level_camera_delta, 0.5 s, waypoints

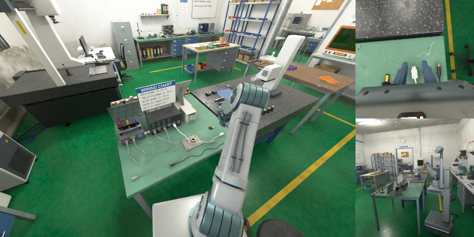R 374 673 645, 37 91 18, 46 -1 -89, 32. Base. Head -10 42. Camera 749, 0 67 74, 100 0 0

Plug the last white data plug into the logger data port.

R471552490500495500500 B500500500
